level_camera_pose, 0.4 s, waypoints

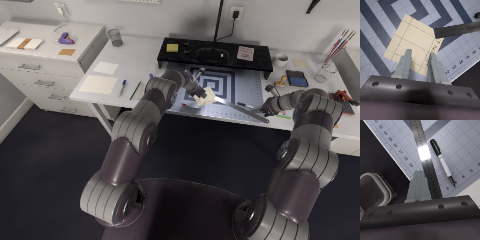R 390 720 539, -44 82 36, 64 1 77, 0. L 124 724 663, 46 82 35, 60 0 -80, 36. Camera 786, 0 83 55, 100 0 0
R597680385456582536564501577000 L531681416546582535560500420036

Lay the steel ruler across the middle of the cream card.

R615681381459583538569500573000
